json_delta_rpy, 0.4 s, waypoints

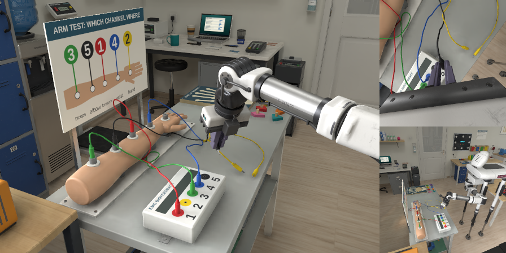R 686 235 139, 30 -24 -92, -61 -80 1, 11. Base. Camera 349 920 540, 48 -77 -42, -85 -53 0

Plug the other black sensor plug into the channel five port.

{"arm": {"position": {"x": 1.1, "y": 13.6, "z": -7.7}, "rotation": {"roll": -7.6, "pitch": -9.8, "yaw": 13.7}, "grip": 0.00}, "base": {"forward": 0.2, "left": -0.1, "turn_left": 0.0}}
